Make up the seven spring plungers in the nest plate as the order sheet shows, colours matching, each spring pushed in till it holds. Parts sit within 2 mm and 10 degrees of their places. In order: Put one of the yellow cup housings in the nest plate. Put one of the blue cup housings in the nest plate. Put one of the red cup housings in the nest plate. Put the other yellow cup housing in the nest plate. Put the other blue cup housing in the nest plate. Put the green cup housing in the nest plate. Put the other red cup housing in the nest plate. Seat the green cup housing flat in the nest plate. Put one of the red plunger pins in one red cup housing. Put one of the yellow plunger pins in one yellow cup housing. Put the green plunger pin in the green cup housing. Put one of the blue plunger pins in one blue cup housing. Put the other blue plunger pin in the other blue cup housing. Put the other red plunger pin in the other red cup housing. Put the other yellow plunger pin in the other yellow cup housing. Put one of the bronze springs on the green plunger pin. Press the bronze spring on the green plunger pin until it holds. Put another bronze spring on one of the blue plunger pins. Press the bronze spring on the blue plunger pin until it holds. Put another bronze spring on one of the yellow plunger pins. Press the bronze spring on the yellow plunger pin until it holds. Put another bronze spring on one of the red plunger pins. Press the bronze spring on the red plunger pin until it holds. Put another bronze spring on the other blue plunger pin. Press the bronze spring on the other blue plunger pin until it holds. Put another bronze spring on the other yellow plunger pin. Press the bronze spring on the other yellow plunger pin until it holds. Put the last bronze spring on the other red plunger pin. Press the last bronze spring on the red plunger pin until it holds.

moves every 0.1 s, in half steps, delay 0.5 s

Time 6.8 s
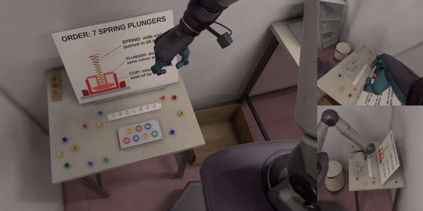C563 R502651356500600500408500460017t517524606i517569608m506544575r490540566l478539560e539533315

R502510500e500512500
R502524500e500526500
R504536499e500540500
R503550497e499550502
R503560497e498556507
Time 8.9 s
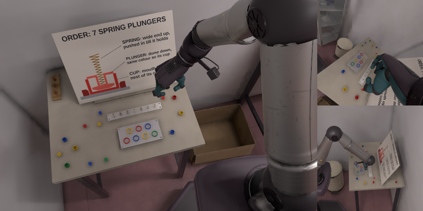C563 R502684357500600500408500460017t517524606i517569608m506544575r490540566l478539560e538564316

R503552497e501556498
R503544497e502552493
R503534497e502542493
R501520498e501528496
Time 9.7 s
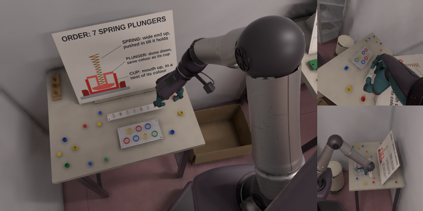C563 R502701357500600500408500460017t517524606i517569608m506544575r490540566l478539560e539582315

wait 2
R508506500500496500500
R513516503500492500500
R524532504500488500500
R534546506500488500500
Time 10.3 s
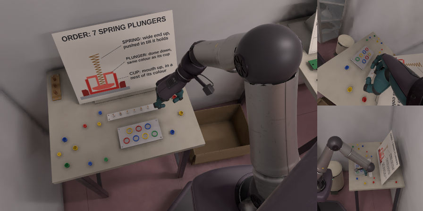C563 R502703357500600500408500460017t517524606i517569608m506544575r490540566l478539560e539585315

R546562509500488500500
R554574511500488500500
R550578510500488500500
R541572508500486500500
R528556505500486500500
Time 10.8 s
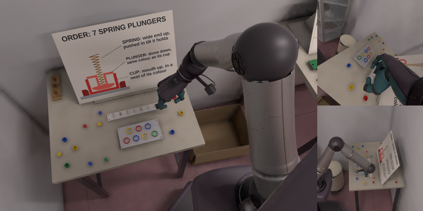C563 R504706357500600500410500456017t517524606i517569608m506544575r490540566l478539560e539587317

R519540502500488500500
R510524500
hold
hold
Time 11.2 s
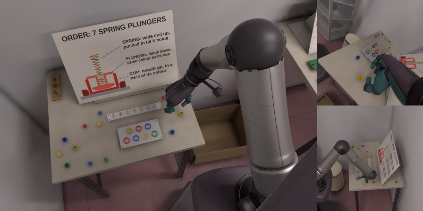C563 R512718359500600500413500450017t517524606i517569608m506544575r490540566l478539560e538593326

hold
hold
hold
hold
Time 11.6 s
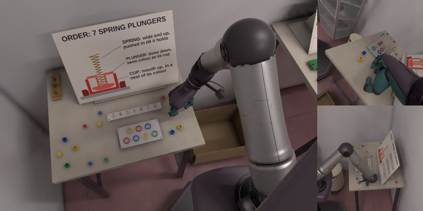C563 R514725360500600500416500445017t517524606i517569608m506544575r490540566l478539560e538598332

hold
R501490496500498500500
R500482492500496500500
R500478482500484500500
R499478469500472500500
R495484456500462500500
R495488446500458500500
R494498442500456500500
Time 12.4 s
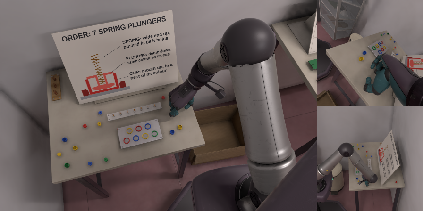C563 R515724360500600500417500445017t517524606i517569608m506544575r490540566l478539560e538599332

R494504442500456500500
R494512452500454500500
R495516464500454500500
R499518478500456500500
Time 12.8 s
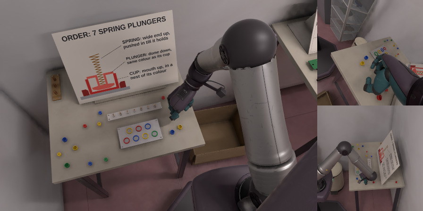C563 R514721355500600500426500433017t517524606i517569608m506544575r490540566l478539560e537596329

R501516487500458500500
R503510495500470500500
R501504498
hold
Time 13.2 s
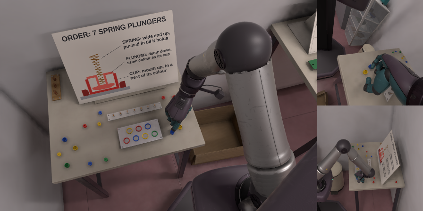C563 R513722346500600500445500417017t517524606i517569608m506544575r490540566l478539560e534595327

hold
hold
hold
hold
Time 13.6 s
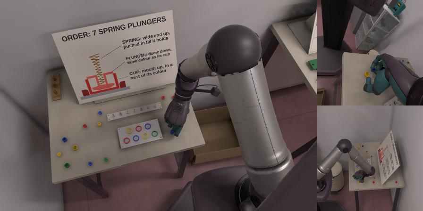C563 R512725344500600500464500407017t517524606i517569608m506544575r490540566l478539560e530598327

hold
R501502498
R501506498
R502512500
R502518500
R502522500
R502524500e502516518
R502520500
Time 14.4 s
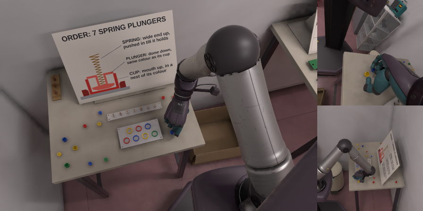C563 R512725344500600500465500406017t517524606i517569608m506544575r490540566l478539560e530598328

R502514500
hold
hold
hold
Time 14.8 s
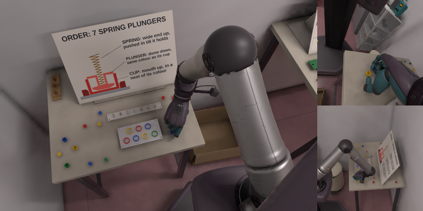C563 R512728344500600500465500406017t517524606i517569608m506544575r490540566l478539560e529600329

Ri499501500
hold
hold
R500502498
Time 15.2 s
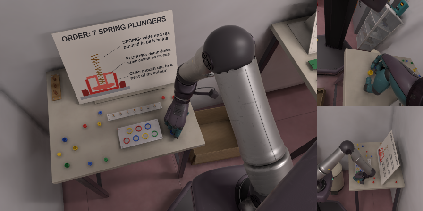C563 R512730345500600500465500406017t517524606i517569608m506544575r490540566l478539560e529602331

hold
R501504498
R502504500
hold
hold
Ri499501502
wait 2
R500498498t500505500i500496501
R500496498
R500494498i500496500
Ri500495500
Rt500501500i500495500
R501498498t500497500i501495500
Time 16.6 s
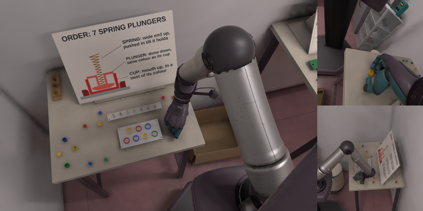C563 R512731345500600500465500406017t517524606i517569607m506544575r490540566l478539560e529602331

Ri501495500
Rt500497500i501495500
Ri500495500
Ri500495500
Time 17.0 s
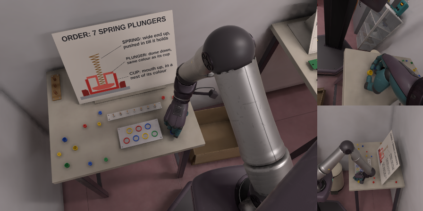C563 R512730344500600500465500406009t517530606i518564608m506544574r490540566l478539560e529602331

Ri500495500
Ri500499499
R500490498t500502500i500499499m500500499r500500499l500500499
R498478499m500500497r500500498l500501498
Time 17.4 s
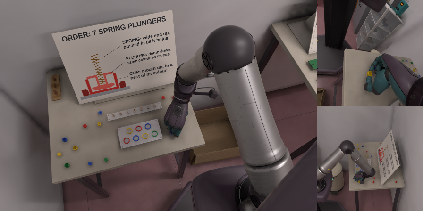C563 R512730344500600500465500406009t517527606i519558608m506544574r490540566l478539560e529602331

R486460495500504502500r500500497
R471450491500508502500l501500498
R439454480500510500500t500501499m500500498
R411464472500512500500r500501499
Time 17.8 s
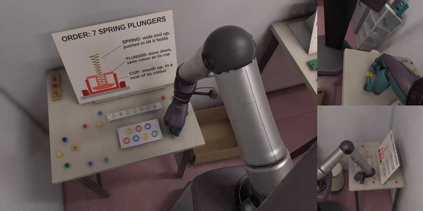C563 R512730344500600500465500406008t517526606i519555608m506544574r490540566l478539560e529602331

R389480468500512500500
R382490465500512500500
R391496467500512500500
R408498471500512502500
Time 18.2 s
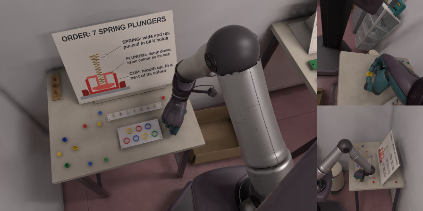C563 R509724344500600500463500407007t517527607i519555608m506544571r490540563l479540557e530598328

R433500477500512502500
R453502485500512502500
R475504490
R488502495
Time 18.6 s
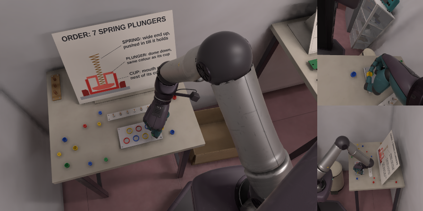C563 R492721339501600500457500410007t517528606i519555608m506544570r491541563l479539557e525597322

hold
hold
hold
hold
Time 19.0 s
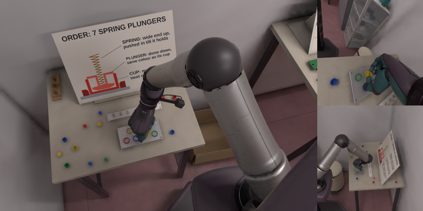C563 R480721336500600500451500413007t517528606i519555608m506544570r491541563l479539557e520598320

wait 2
R501504498
R499512496
R497522495
R496526493
R497522495500498500500
R499514496500494500500
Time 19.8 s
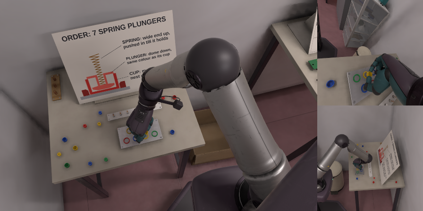C563 R479722335500600500450500413007t517528606i519555608m506544570r491541563l479539557e520598320

R500510498500490500500
R501506498500488502500
hold
hold
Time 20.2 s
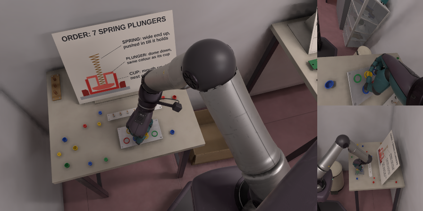C563 R479725335500600500450500413007t517528606i519555608m506544570r491541563l479539557e518600321

R503500497500498500500
hold
hold
R502500500
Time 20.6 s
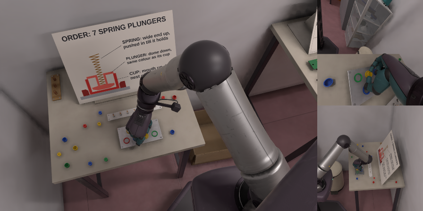C563 R478727335500600500454500411007t517528606i519555608m506544570r491541563l479539557e517602322

R502500501i500499500e504502507
R503500503t500499500i500501500
Rt500496500i500503500
R503498503t499494501i499505500
R505496503t499493500i498515500m500500502r500500502l500500501
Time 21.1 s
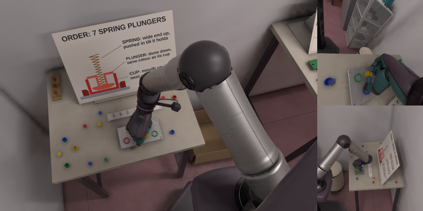C563 R478727334500600500456500410007t517528606i519555608m506544570r491541563l479539557e517602322

R507488502t500498500i498516499l500500502
R513478503t501503500i499511500m500500502
R534470504500504500500i500501500m500500502r499500502l500500502
R560466508500506500500t500502500m500500502
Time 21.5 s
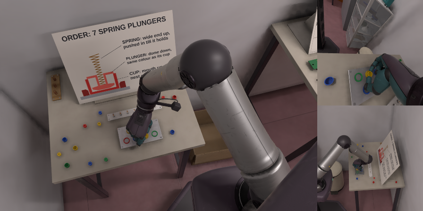C563 R479727335500600500456500410009t517526606i519557608m506544570r491541563l479539557e517602323

R590474513500508500500i500497500r500499501
R609486516500508500500
R611506516500510500500
R596522513500510500500
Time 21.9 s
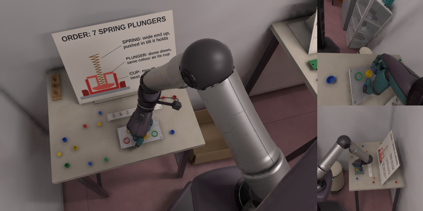C563 R479726336500600500456500410021t517522606i517572607m506544572r491541564l479539558e518601323

R568530508500510500500
R540532505500508500500
R518522500
hold
